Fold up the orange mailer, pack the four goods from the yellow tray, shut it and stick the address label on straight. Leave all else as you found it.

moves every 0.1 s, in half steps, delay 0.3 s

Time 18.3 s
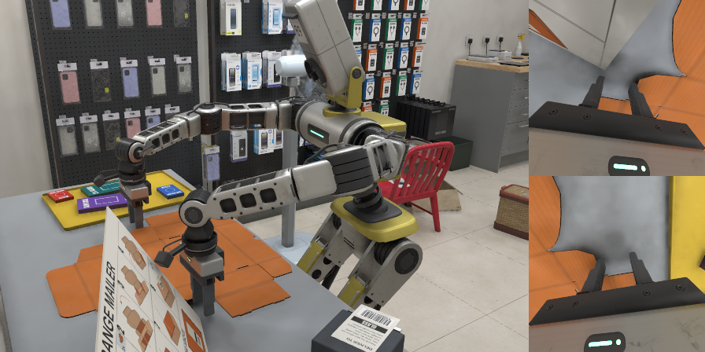C520 R413645552499600502447498585044e457582608 L470645459501600498447502585043e538570457

R532478449 L470478550e475484520
R533492444 L466492555
R531496447 L467496549
R531498452 L470500550
R529508453 L472510549
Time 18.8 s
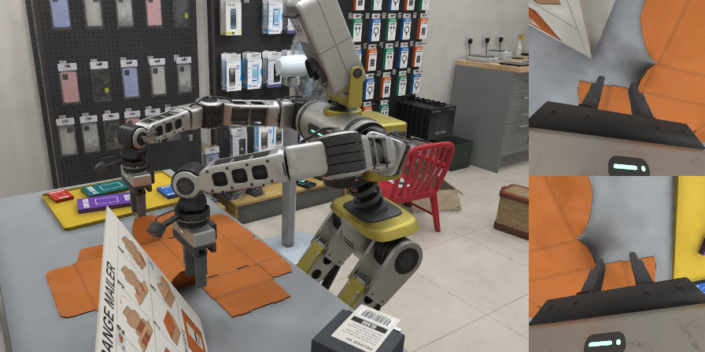C520 R419636542499600501447498585044e459578600 L464635469501600498447502585044e532565462

R527522456 L473524544
R524534460 L475532538
R518542470 L480538531
R514542479 L485542522
R508536489 L493538513
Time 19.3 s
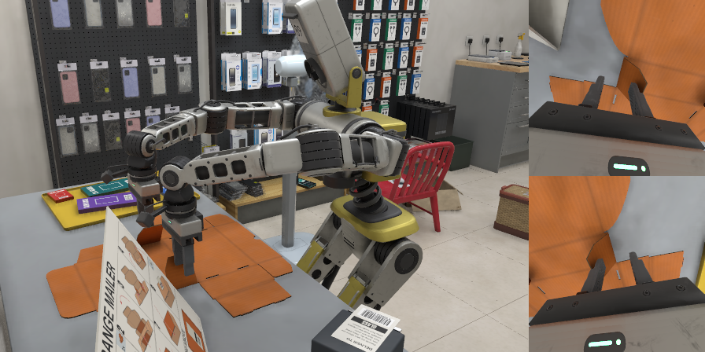C520 R426638530499600501447498585044e463581590 L456638481501600498447502585044e523567468

R503528494 L497528506
R501516497 L499514503
R500502500 L502504499
R493470508 L506472490
R488432520 L512432480
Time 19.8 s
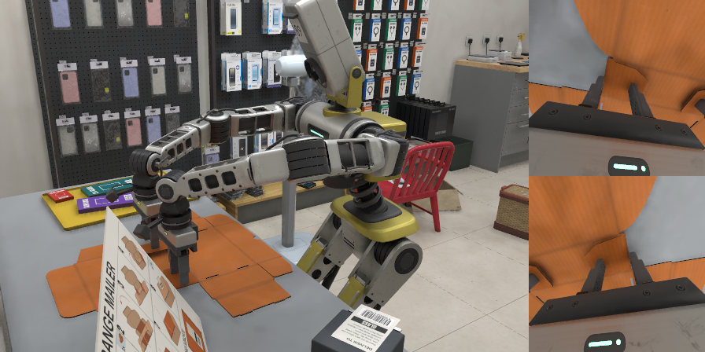C520 R429647525499600501447499585044e465585587 L454646485501600498447502585044e520571470

R479404534 L520402469e534450484
R481406542 L529406466e544450481
R505440552 L550442480
R534478559e472472592 L569480502
R550500568e474480600 L582500513
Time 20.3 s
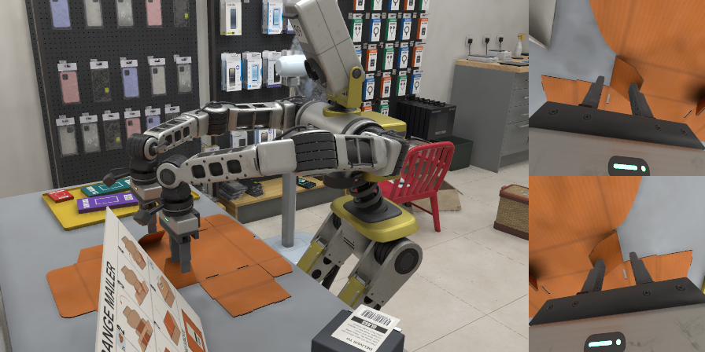C520 R425630532499600501447499585044e462576594 L458629480501600498447502585044e527562466

R556508579e481488603 L594508515
R556516588e488498609 L602516513
R555524591e495504605 L605524510
R554530592e502506597 L606528507
R554532592 L605530505
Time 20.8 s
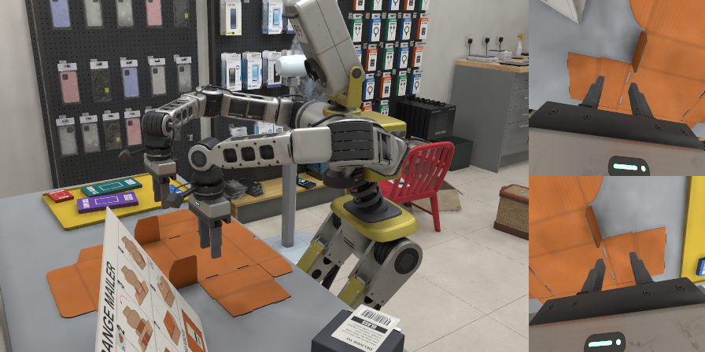C520 R436628549499600501447498585044e456571620 L478628481501600498447502585044e546559456

R552530592 L605530505e590544472
R551530591 L605530505e594556477
R545526576 L589524505e582544488
R525516543 L548514504
R507506512
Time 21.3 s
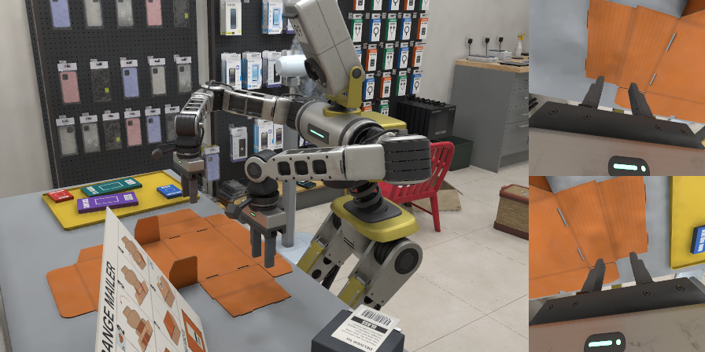C520 R450635573499600501447499585044e459573647 L506635483501600498447502585044e570569449

hold
hold
R504530503 L505528504
R506558506 L509556509e497524495
R506558506 L507556505e495526496
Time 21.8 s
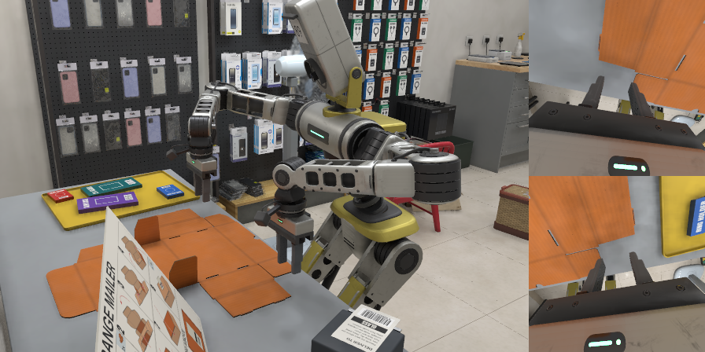C520 R455638581499600501447499585044e461574652 L515638484501600498447502585044e576571448

R503538501 L502538504
R505520493 L495520507
R507506487 L491506514
R506500490 L492502511
R503500496500498500500 L496500505
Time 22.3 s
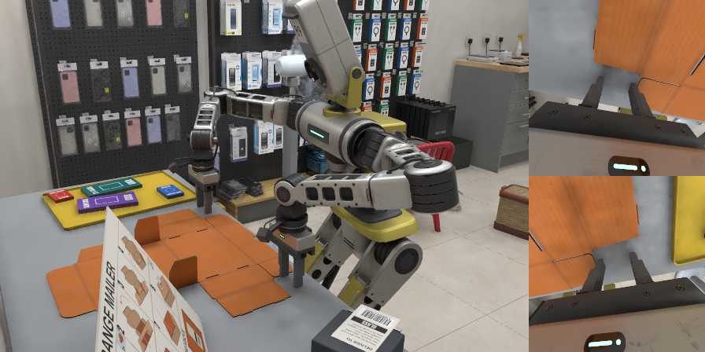C520 R456649581499600501447498585044e460579651 L516649485501600498447502585043e573575448

R501492497 L496494502
R503482496 L497484504
R503472494 L497472506
R506466490 L494464510
R509462486 L491460514
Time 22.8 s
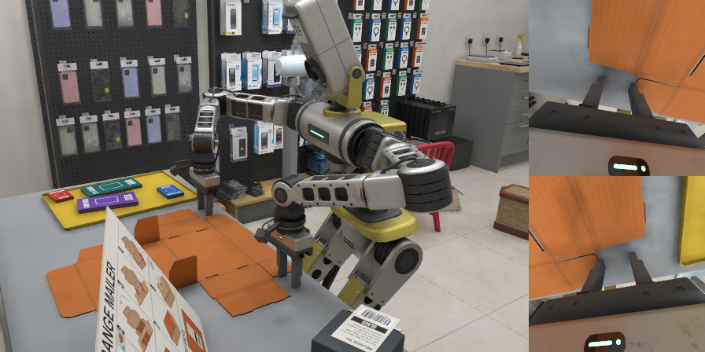C520 R457648580499600502447498585044e460579650 L515648487502600498447503585044e572575448

R509462484 L491462514
R500482500 L499482498
R489508517 L510508481
R488538520e505512518 L514538479
R492554511 L508554489
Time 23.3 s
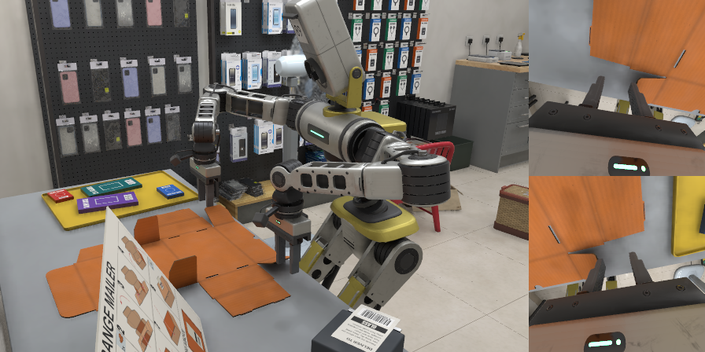C520 R458639578499600502447498584044e460575649 L514639489501600498447503585044e571572448

R500538500 L498538501
R506506490 L492506511
R509476484 L491478516
R511462483 L489462517
R516458475 L484456525501500502500
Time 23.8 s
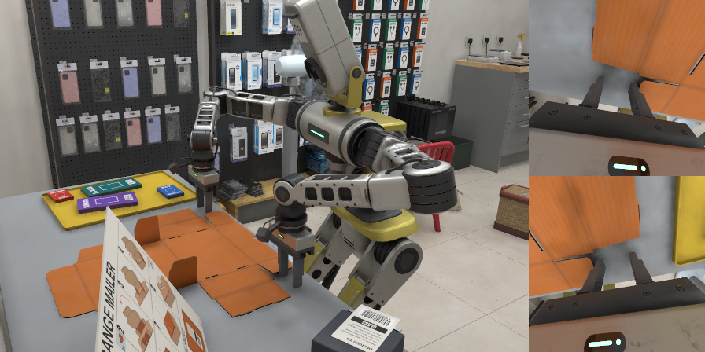C520 R456648581499600501447499585044e460579650 L515648486501600498447502585044e572575448

R522460465 L479458534e469472505
R527468458 L474468541e454464511
R531478452 L471478547e445470511
R532492446 L468490551e436476516
R532494449 L468494551
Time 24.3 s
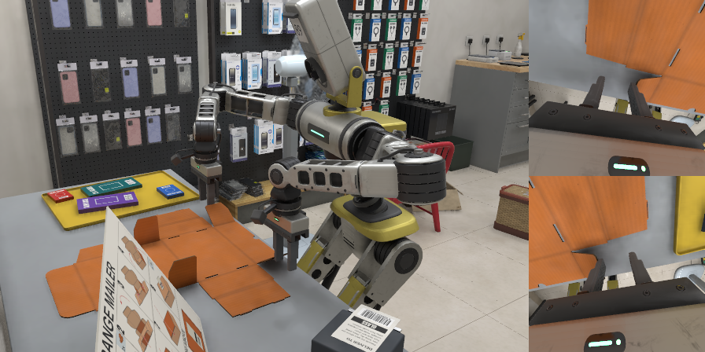C520 R460637575499600502447498585042e459574645 L512637492501600497447503585042e566569449

R531500452 L470500550
R529510453e494496446 L471510547
R527522456 L473522542
R525532462 L475532538
R520540469 L480540531
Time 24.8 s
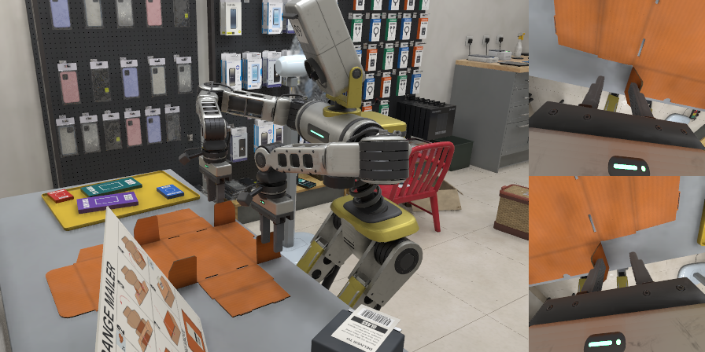C520 R469636561499600502447498585044e456572630 L503636506501600498447502585044e548564454

R514542479 L486542521
R507536487 L492536511
R503528494 L497528506
R501514497 L499514503
R500502500 L502502499
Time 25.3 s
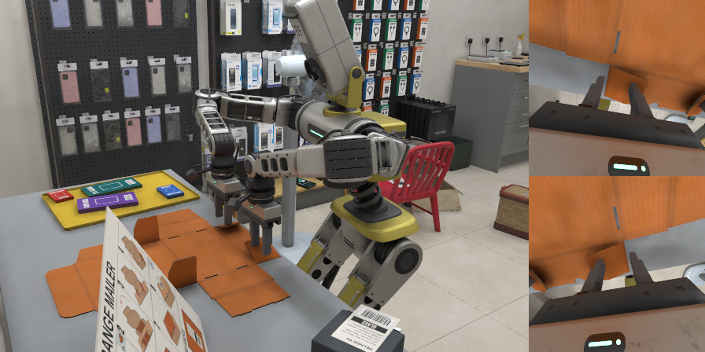C520 R473645554499600502447498585044e455577621 L499645513501600498447502585044e537567458

R496470509 L507470492
R488432520 L512432480e540464490
R481404533 L520406469
R477406537 L524406464
R484442525 L516442475
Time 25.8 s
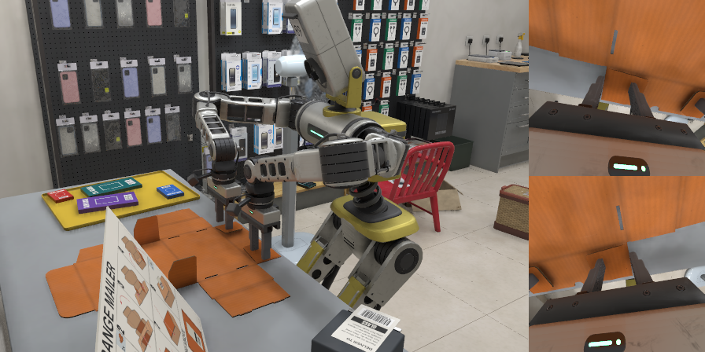C520 R472640555499600501447499585044e455574624 L499640511501600499447502585044e541564457

R494480510 L506480490
hold
hold
hold
hold
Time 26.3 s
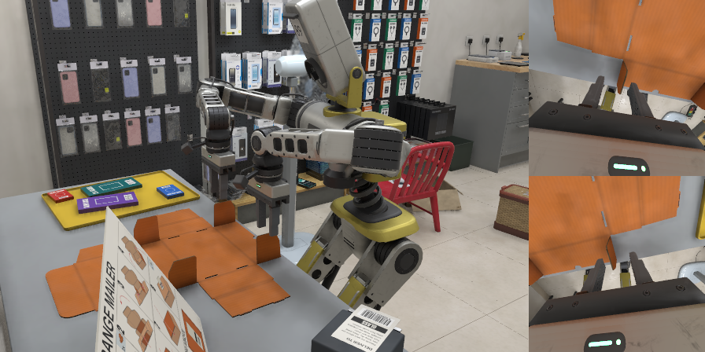C520 R469627561499600501447499584044e457568631 L503627506501600498447502585044e550561454

hold
R525504500500506500500 L464500501502496499540
R551508502500516500500e502490490 L429500499504490498540
R565514504500538500500e501486486 L413502499508472498540
R570518503500558500500 L414502501515452499520
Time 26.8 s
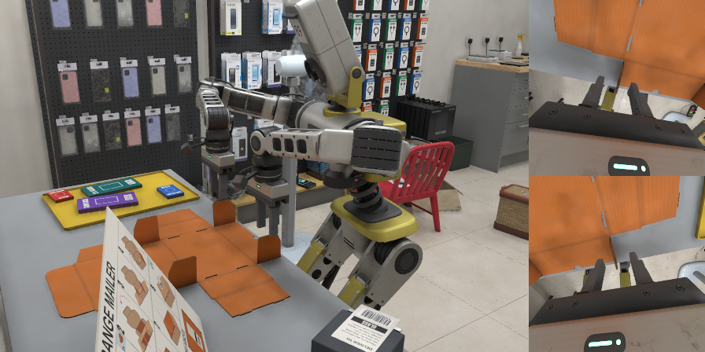C520 R471627561499600501448498585044e457568631 L500627506501600499446502584049e548560455

R564526500500568500500 L414502501520440499500e460504519
R552536495500570500500 L414504501519438497500e462508518
R538542491499570498500 L416508504517438498500e460514519
R530542488499570498500 L419516509517438498500e460520519
R525540487500572500500 L424526518520438499500e461520521
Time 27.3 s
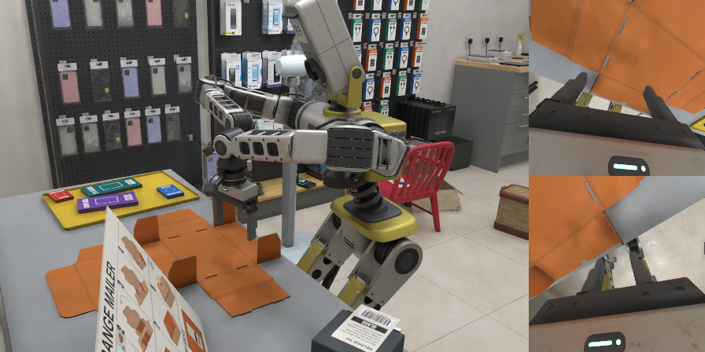C520 R488633561499600502496498600044e457567624 L477627506502599513416495554100e536562461

R522536486500572500500 L430538526520440499500e465526519
R518532486500570500500 L444546528519440497500
R516528487500568500500 L455550526519438497500
R514524488500564500500 L470552521518438499500
R510520490498556501500 L482552512518440499500
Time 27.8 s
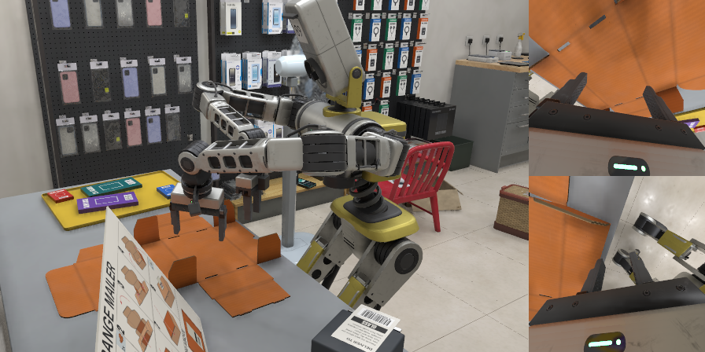C520 R494643558501600502553498585044e457570615 L459634511494596527400493505100e525568466

R505516493498534501500 L494546506517448498500
R503514496 L498538501512458498500
L501528502507476501500
R497502499 L501526502503492501500
R488502495 L501528502
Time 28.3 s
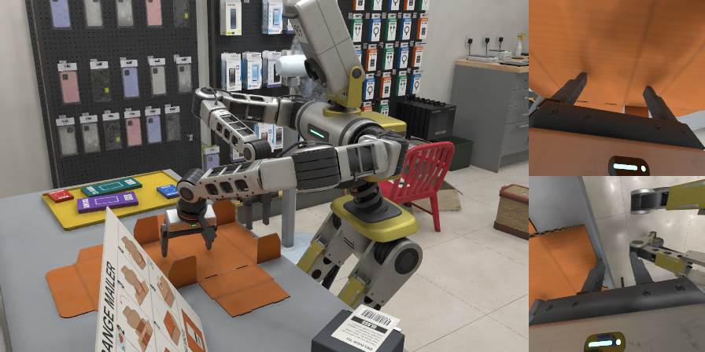C520 R496649555501600501585499553044e457573612 L453647514480591536412499453100e526574464

R481502490
hold
R485502492
hold
hold
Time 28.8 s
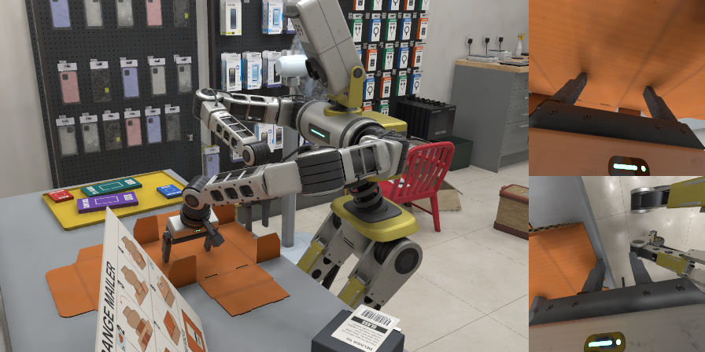C520 R496649555502600501584498554042e457574612 L453647514477590537415500447100e526575464

R487498493
R490494494
R493490495 L504528503
R493484495
R492480493
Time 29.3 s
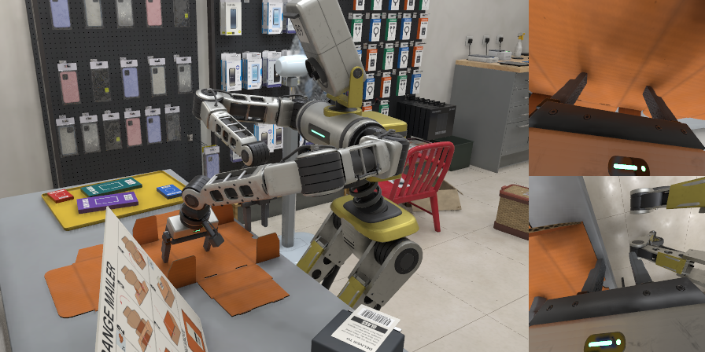C520 R496648555502600502585498553043e457574612 L452647514477590537415500447100e526575464

R489478492
R488474490
R484470488
R479466486
R475464484
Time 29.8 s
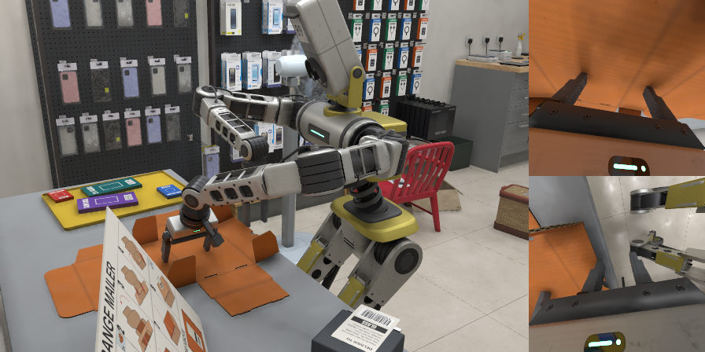C520 R495644554502600502585497553043e457571613 L452647514477590537415500447100e526575464

R471468479
R469472480e503482505
R475484484e502488504
Re501494502
R492502493
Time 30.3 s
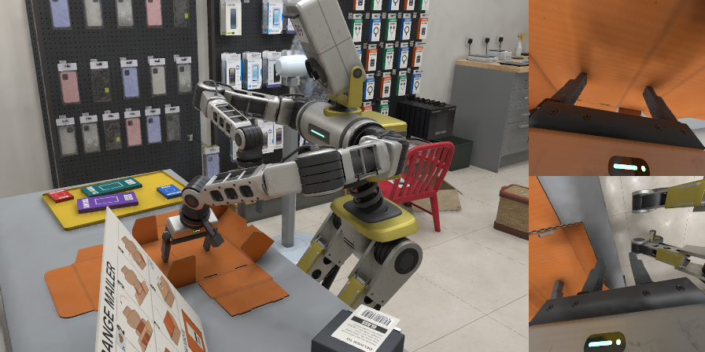C520 R491636552502600502585497553043e457567614 L452647514477590537415500447100e526575464

hold
R493502495496500502500
R499494498490500512500
R500490500485500522500
R483514489481500528500
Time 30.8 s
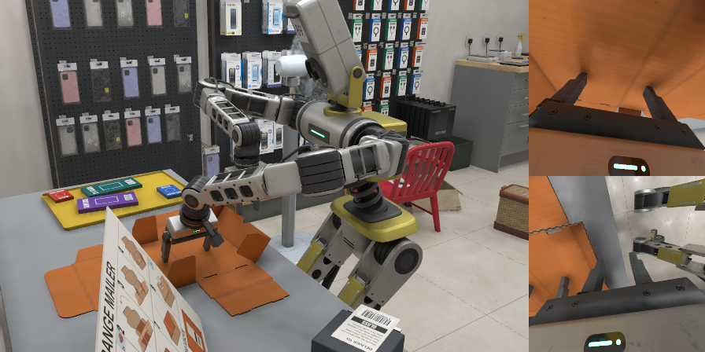C520 R490635551501600501585498553043e458566614 L452647514477590537415500447100e526575464

R462546475480500531500
R468558479482500530500
R486552491485500526500
R494530497489500517500
R488508495
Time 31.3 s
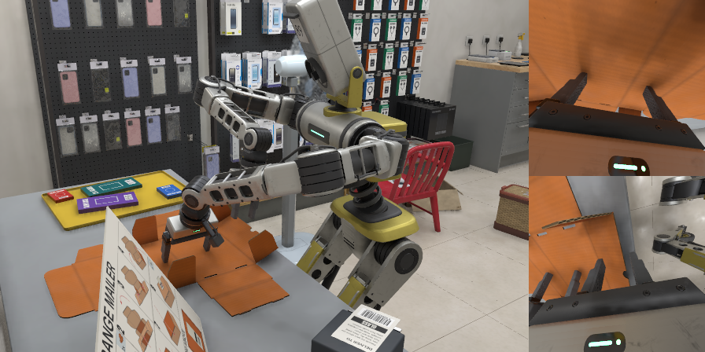C520 R485641548476596486581528551044e458566611 L452647514477590537415500447100e526575464

R485486492
R484470491501500497500
R480466488506500490500
R476468485511500483500
R473474483515500476500e502490508
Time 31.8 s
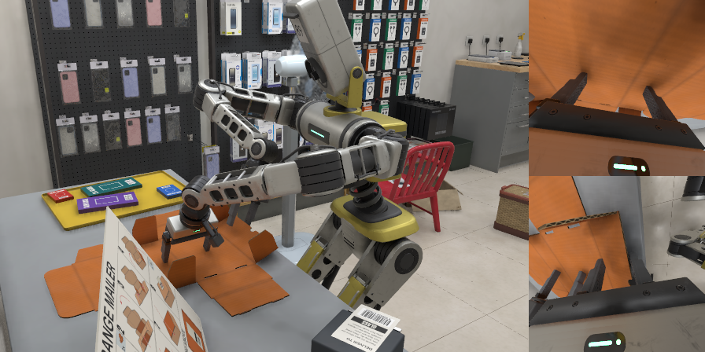C520 R482642546469593481579536549044e458566611 L452647514477590537415500447100e526575464

R470482482517500473500
R467494481518500470500
R470506482518500470500
R479508486510500481500
hold
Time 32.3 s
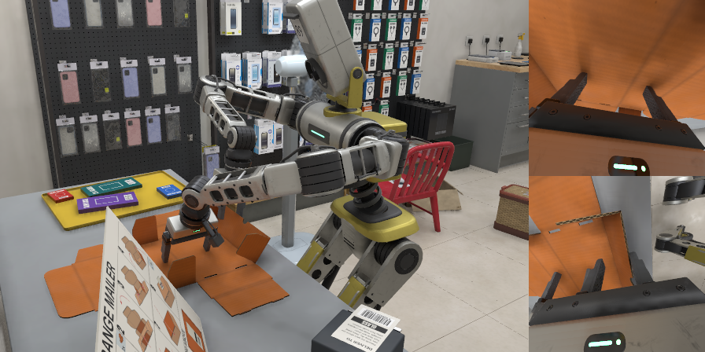C520 R477636543491600495584510553045e458565612 L452647514477590537415500447100e526575464

hold
hold
R495504498500500500460
R495504498500500500460
R495504498501502502460
hold
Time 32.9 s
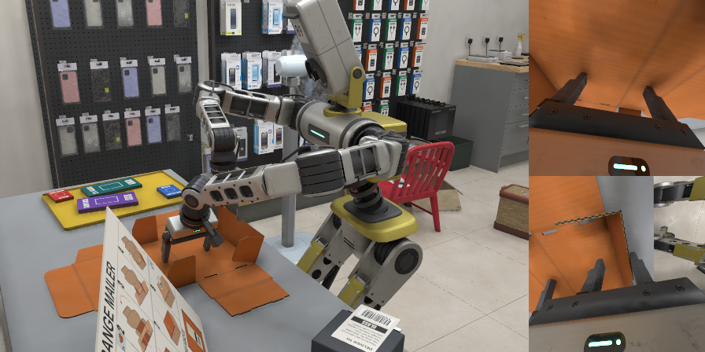C520 R475636541500600500584500553045e458568610 L452647514477590537415500447100e526575464

hold
hold
R498510501
R498520501
R498526501 L504514495496504497500e496494505
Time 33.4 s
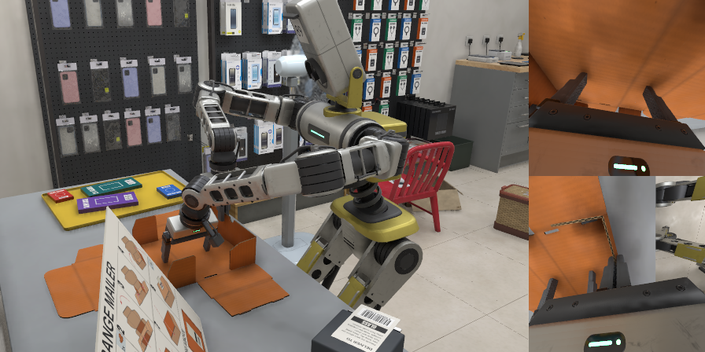C520 R474636541499600499585501553003e458568610 L452647514477590537415500447100e526575464

L504488482495510498500
L504462469491526500500
L496438463488548504500
L497438465484566504500
L497440465483570502500
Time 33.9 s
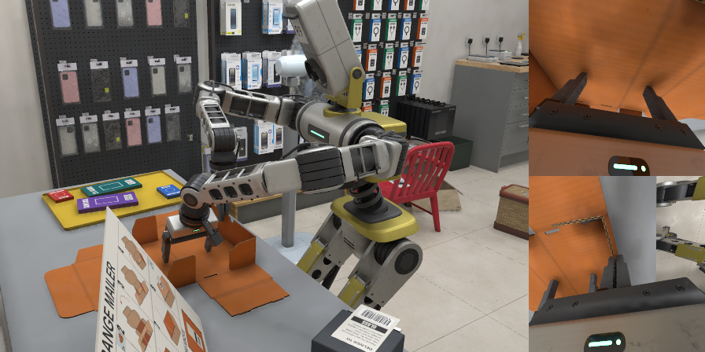C520 R474636541499600499585502553002e458568610 L453644511480591536411499454100e527573463

L496446459483570502500
L493458449484570504500
L492470438484570504500
L489480433481570503500e478492523
L490488430481568503500e480490522
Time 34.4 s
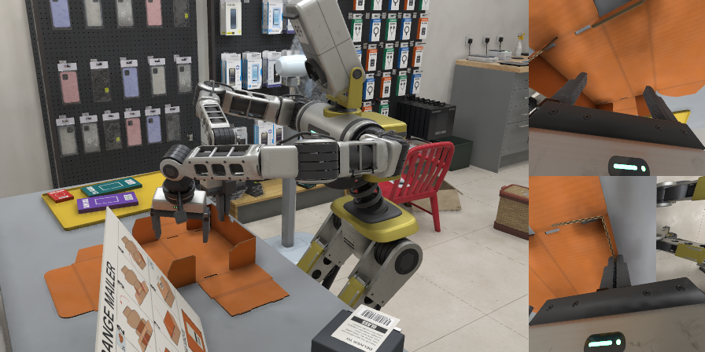C520 R474636541499600499585502553002e458568610 L453628500497596529402493516100e524570467

L493492431483568502500e485492519
L501506438484566504500
L510526451484562504500
L515550469489546501500
L510564485496520500500
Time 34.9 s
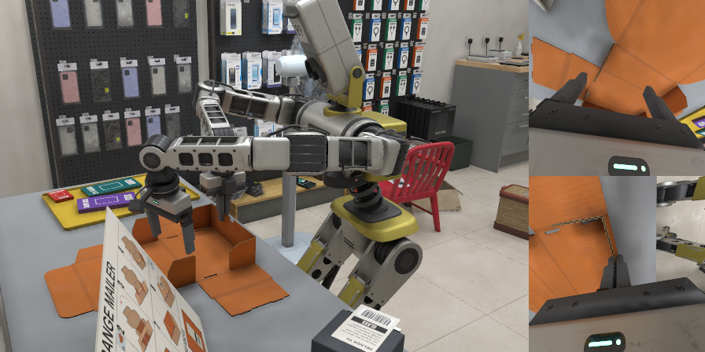C520 R474636541499600499585502553002e458567610 L452625481507599509435497576100e519568472

L504556498498504501500
L500528500
hold
hold
hold
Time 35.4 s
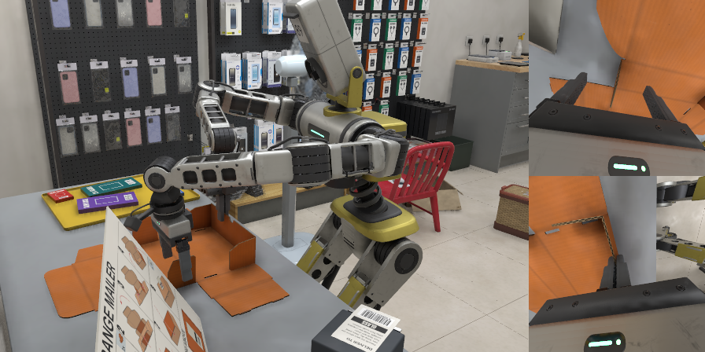C520 R474636541499600499585502553002e458567610 L454636479507600504447500585100e521573469

hold
hold
L496504500
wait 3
L497502499500500500460
L497502499500500500460
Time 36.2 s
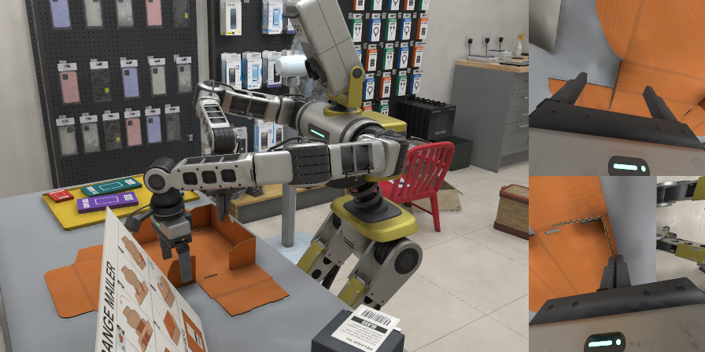C520 R474636541499600499585502553002e458567610 L454637479507600504447500585100e521573469

L497502499502500499460
L499502498502500499460
L499504498500500500460
L499502498500500500460
L497502499499500498480
L499502498499500498500
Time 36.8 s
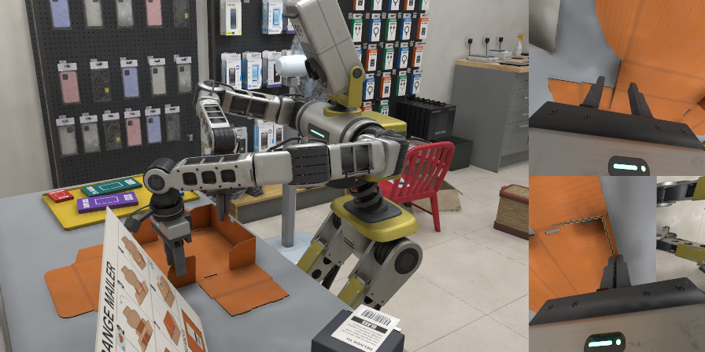C520 R474636541499600499585502553002e458567610 L454637479507600505447500585020e521573469

L504500498494500506500
L507494501489500517500
L514490504479500529500
L520488507472500540500
L525490509468500547500
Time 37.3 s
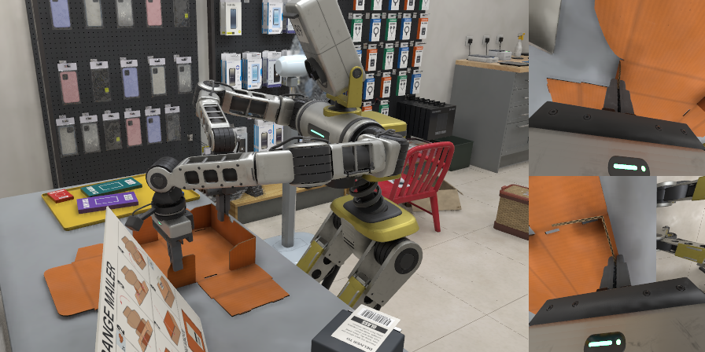C520 R474636541499600499585502553002e458567610 L455636480498600499447499584002e524571466

L529492512466502550500
L531496515465502548500
L531502515466500547500
L528504514472500540500e511502494
L524508512478500530500
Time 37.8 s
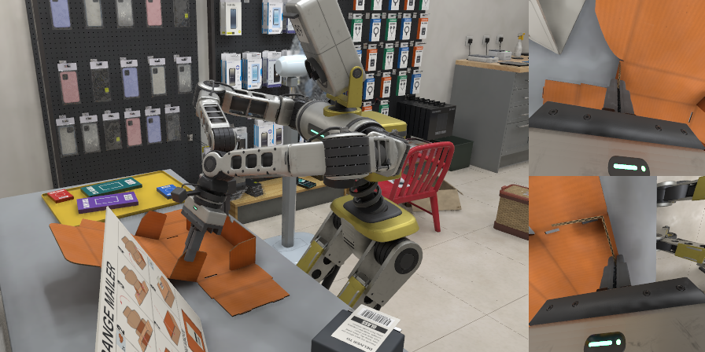C520 R474636541499600499584502554002e458568610 L460632483458587473447500585002e540565457

L514510506489500513500
L501508497504500491500
L490508490516500471500
L483510484525500457500
L479512482528500451500
